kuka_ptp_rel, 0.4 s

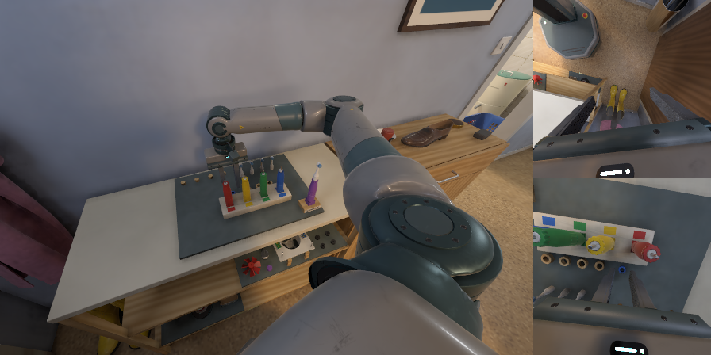R joints 78 54 -83 107 -98 89 -104, 574 -323 60, 0 0 -100, 41 91 0, 34. L joints -17 118 17 113 114 -77 29, 471 479 256, 0 0 -100, 0 100 0, 128. Torso joints 714. Base. Head -44 44. Camera 114 -57 603, 51 -50 -70, -70 -72 0

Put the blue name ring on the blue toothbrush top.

R: PTP_REL {A1 -0.58, A2 -0.13, A3 -0.21, A4 -0.21, A5 -0.52, A6 -0.56, A7 -0.04}
L: PTP_REL {A1 -0.05, A2 0.04, A3 0.03, A4 -0.03, A5 0.03, A6 0.01, A7 -0.01}
